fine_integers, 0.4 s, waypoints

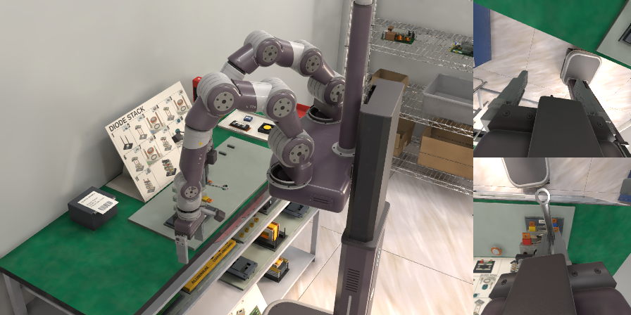R 347 176 210, 0 1 -100, -6 100 1, 13. L 279 398 139, 0 0 -100, 0 -100 0, 94. Base. Camera -354 1568 1324, 32 -77 -55, -92 -39 0
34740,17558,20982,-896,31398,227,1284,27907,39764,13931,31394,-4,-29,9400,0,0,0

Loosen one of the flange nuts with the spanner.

34902,16572,20989,-2778,31275,80,0,27910,39770,13931,31394,-1,-40,9400,-1,-3,3
